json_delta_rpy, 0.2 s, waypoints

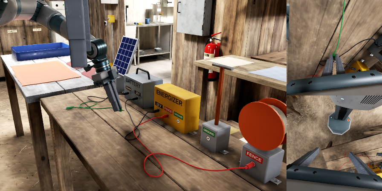R 356 -66 417, 0 0 -100, 0 100 0, 128. L 435 467 77, 29 -18 -94, 52 85 0, 11. Base. Camera 398 -544 505, 14 93 -35, 99 -15 0

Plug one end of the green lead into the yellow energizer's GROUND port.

{"right": {"position": {"x": 0.2, "y": 0.0, "z": -0.1}, "rotation": {"roll": 0.1, "pitch": 0.0, "yaw": 0.0}}, "left": {"position": {"x": 53.8, "y": -45.7, "z": 0.3}, "rotation": {"roll": -0.1, "pitch": -0.2, "yaw": 17.7}, "grip": 0.00}}
